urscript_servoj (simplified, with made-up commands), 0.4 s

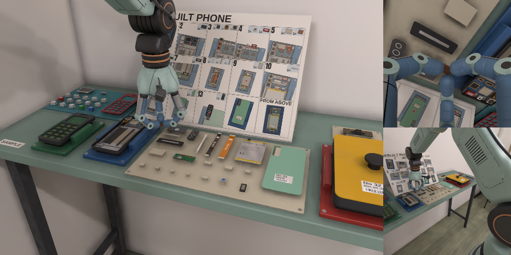R joints -1 29 87 0 54 -93, 530 8 40, 0 0 -100, -7 100 0, 11, tips 0 -14 132, 11 6 132, -12 7 132. Torso joints 211. Camera -39 -345 397, 79 38 -48, 42 -91 -2
servoj([-0.0155, 0.5114, 1.5181, -0.0075, 0.9382, -1.6220])
rq_move(236)
set_thumb([0.000, -0.014, 0.132])
set_index([0.011, 0.006, 0.132])
set_middle([-0.012, 0.007, 0.132])
set_torso([0.211])

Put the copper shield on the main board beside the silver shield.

servoj([-0.1240, 0.5636, 1.4413, -0.0230, 0.9623, -1.5074])
rq_move(239)
set_thumb([0.000, -0.013, 0.131])
set_index([0.010, 0.006, 0.131])
set_middle([-0.012, 0.006, 0.132])
